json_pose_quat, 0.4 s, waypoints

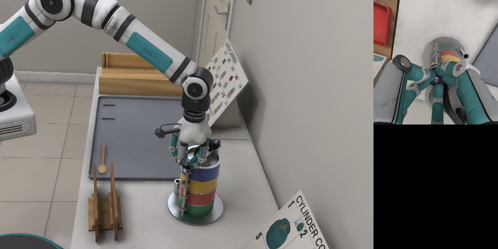R 510 -426 221, 0 0 -100, 85 53 0, 18, tips 0 -14 136, 15 -8 146, 17 7 144, -7 17 145, -17 -5 145. Base. Camera -69 -1286 997, 46 71 -53, 87 -49 9
{"arm": {"position": [0.510, -0.426, 0.221], "rotation": [0.001, -0.485, -0.875, 0.001], "gripper": 0.018, "thumb": [0.000, -0.014, 0.136], "index": [0.015, -0.008, 0.146], "middle": [0.017, 0.007, 0.144], "ring": [-0.007, 0.017, 0.145], "little": [-0.017, -0.005, 0.145]}, "base": [0.000, 0.000, 0.000]}

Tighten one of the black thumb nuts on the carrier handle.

{"arm": {"position": [0.512, -0.425, 0.210], "rotation": [0.000, -0.582, -0.813, -0.003], "gripper": 0.016, "thumb": [0.000, -0.002, 0.131], "index": [-0.023, 0.007, 0.109], "middle": [-0.014, -0.019, 0.110], "ring": [0.014, -0.019, 0.109], "little": [0.022, 0.007, 0.109]}}
